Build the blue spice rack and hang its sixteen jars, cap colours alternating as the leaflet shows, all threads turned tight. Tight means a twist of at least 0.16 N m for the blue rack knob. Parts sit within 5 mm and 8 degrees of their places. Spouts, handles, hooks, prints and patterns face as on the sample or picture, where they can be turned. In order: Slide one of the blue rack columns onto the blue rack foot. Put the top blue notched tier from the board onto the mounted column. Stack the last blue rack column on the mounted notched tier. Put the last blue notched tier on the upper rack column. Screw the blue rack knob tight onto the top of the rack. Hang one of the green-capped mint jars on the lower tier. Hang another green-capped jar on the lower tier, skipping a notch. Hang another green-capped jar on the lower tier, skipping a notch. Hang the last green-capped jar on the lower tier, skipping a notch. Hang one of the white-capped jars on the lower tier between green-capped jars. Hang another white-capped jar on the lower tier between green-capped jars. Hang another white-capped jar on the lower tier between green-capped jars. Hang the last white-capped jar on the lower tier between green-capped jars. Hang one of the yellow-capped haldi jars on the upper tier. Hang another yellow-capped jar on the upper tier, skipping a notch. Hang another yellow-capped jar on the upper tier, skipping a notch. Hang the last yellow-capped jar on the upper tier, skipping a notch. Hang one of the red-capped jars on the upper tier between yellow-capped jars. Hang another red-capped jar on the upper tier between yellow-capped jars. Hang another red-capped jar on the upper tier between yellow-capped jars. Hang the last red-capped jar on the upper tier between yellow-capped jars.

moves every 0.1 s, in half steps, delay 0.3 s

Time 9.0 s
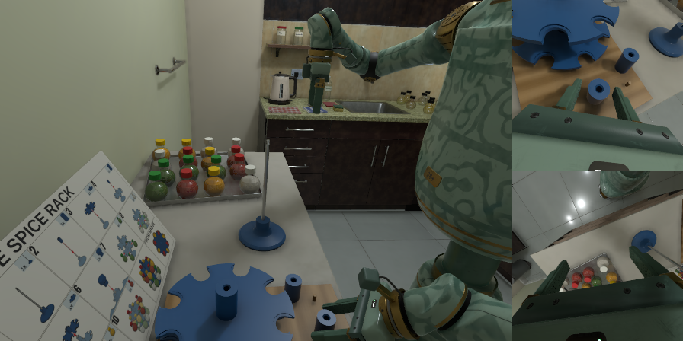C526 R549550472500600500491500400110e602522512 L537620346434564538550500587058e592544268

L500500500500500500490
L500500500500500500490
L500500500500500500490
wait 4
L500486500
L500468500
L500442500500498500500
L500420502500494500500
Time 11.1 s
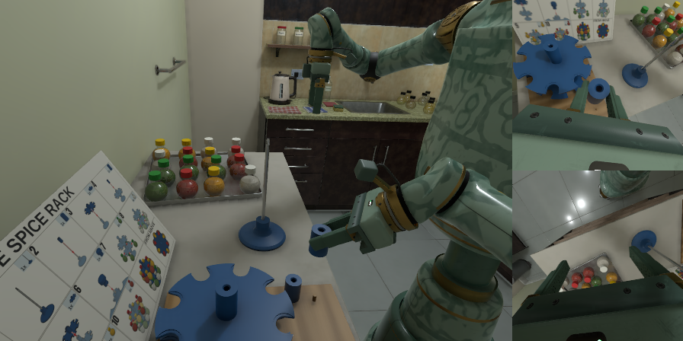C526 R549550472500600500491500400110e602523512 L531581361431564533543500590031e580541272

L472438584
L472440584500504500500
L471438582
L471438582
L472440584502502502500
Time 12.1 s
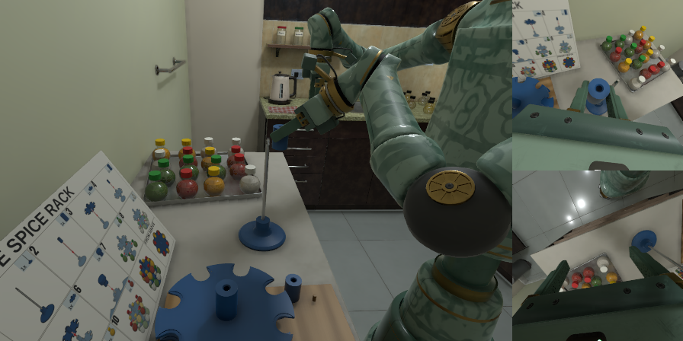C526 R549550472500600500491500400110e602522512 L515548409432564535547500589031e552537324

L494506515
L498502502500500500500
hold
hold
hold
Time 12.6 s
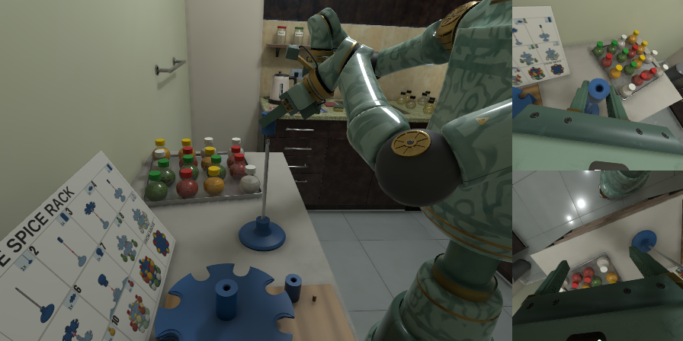C526 R549550472500600500491500400110e602523512 L511548421432564536547500588031e551535332

L502502498
L502506498
L504508499
L504510499
L502510500
L502510498
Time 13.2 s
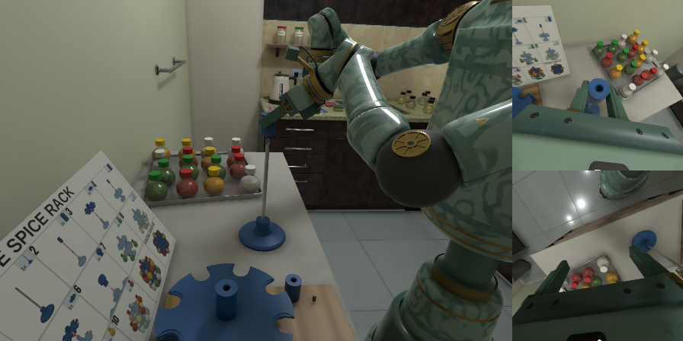C526 R549550472500600500491500400110e602523512 L511549421432564536547500588031e551535332

L502510498
L502510500
L502512500
L502510500
L500506500
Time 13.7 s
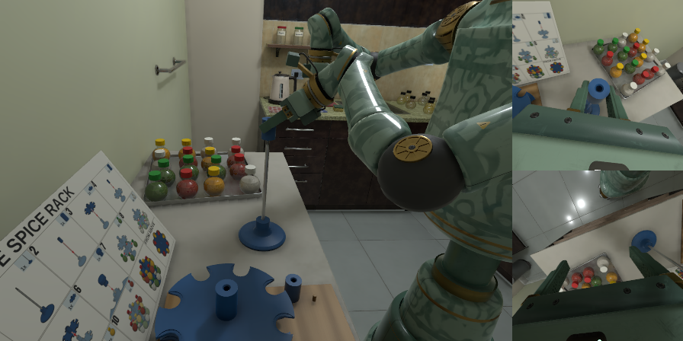C526 R549550472500600500491500400110e602523512 L511551421432564536547500589031e551537331

L500502500
hold
hold
hold
hold
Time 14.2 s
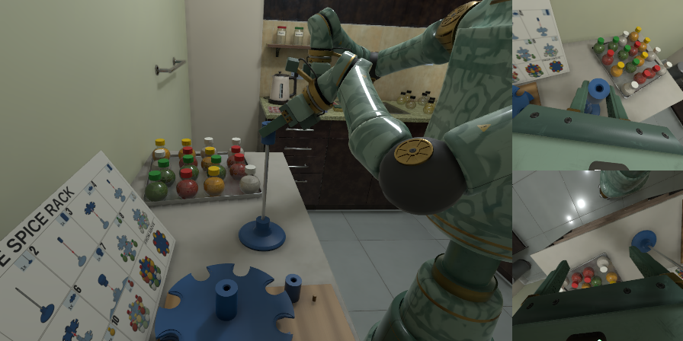C526 R549550472500600500491500400110e602523512 L511554421432564536547500588031e552537331

L502498498
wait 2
L500498500
hold
L502500500
L502512500
L500526500
L500548498
L502566498
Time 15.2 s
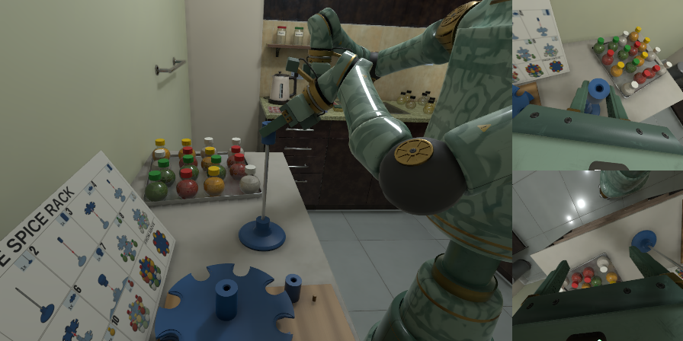C526 R549550472500600500491500400110e602523512 L511554421432564535547500588031e552537331

L502578500
L500582500
L502582498
L502582498
L500582498
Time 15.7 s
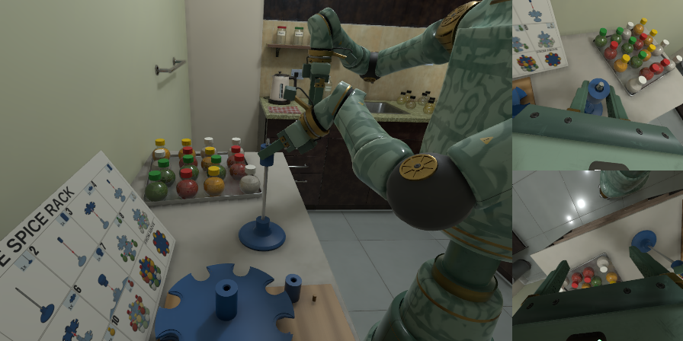C526 R549550472500600500491500400110e602523512 L511572421432564535546500589031e555542329

L500582498
L502582498
L502580498
L500570498
L500558498
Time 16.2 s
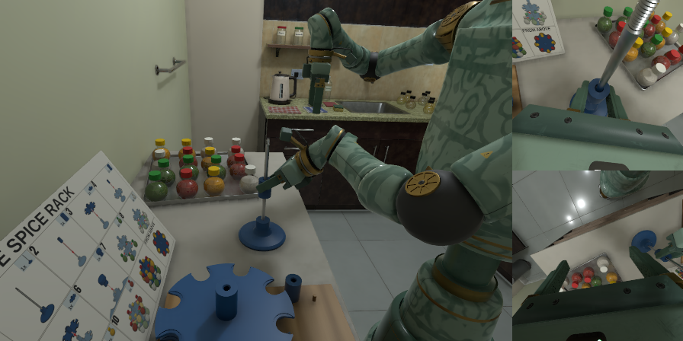C526 R549550472500600500491500400110e602523512 L511594421432564536547500588031e560548330

L502540498
L500524498
hold
hold
L500500498
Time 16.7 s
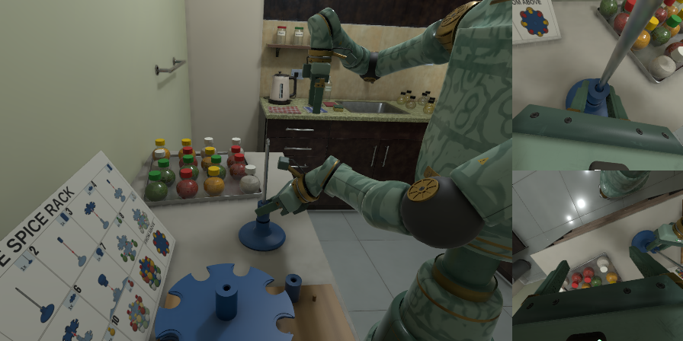C526 R549550472500600500491500400110e602522512 L511608421432564536547500588031e563551333

hold
L500500498500498500529
hold
hold
hold
L504496499
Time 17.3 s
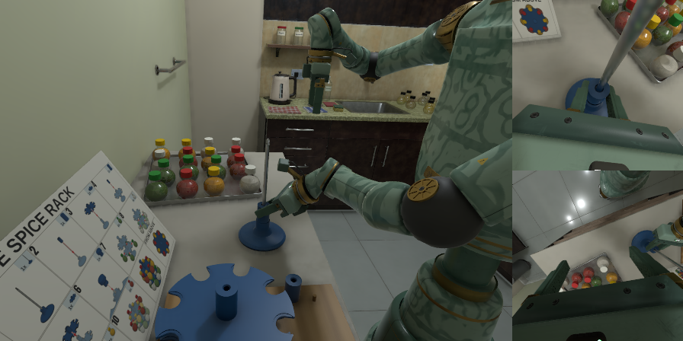C526 R549550472500600500491500400110e602523512 L511608420432564535546500589060e563551333

L510488496
L518476489
L529460481
L535450468
L520454450
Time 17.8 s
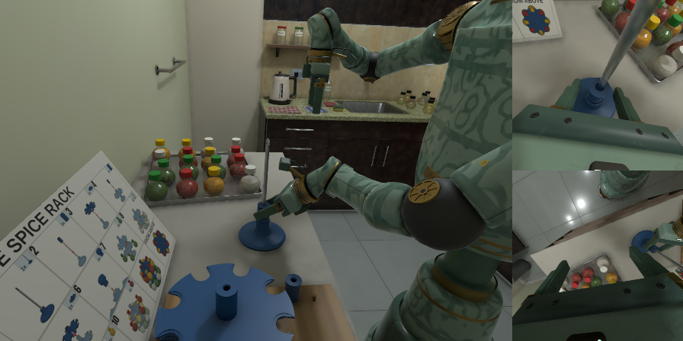C526 R549550472500600500491500400110e602523512 L513606419432564535546500589060e563551331

L496466430500498500500
L475474413500496500500
L467480402500496500500
L463480401500496500500
L463482401500496500500
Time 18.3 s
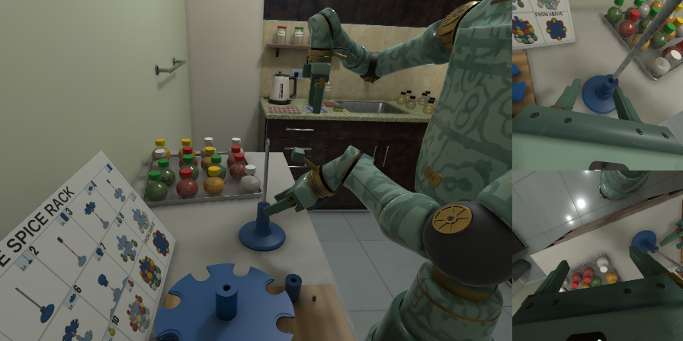C526 R549550472500600500491500400110e602523512 L515596404432565535545500589060e563550314

L463482399
L465482398500496500500
L465480398
L465482400500496500500
L463482401498496500500
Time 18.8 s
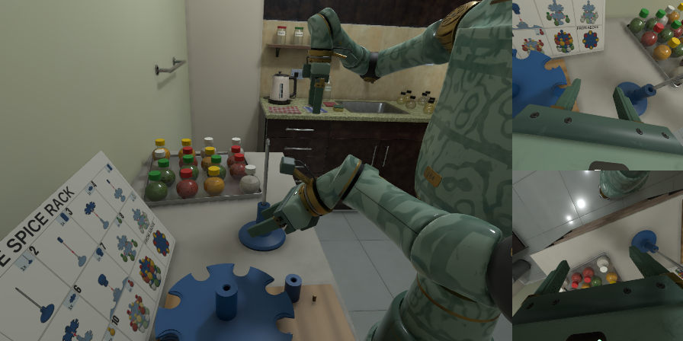C526 R549550472500600500491500400110e602523512 L506591377431565532542500591060e563541291

L463482401498496500500
L466482404500496502500
L471484414
L479488435500498500500
L485492460
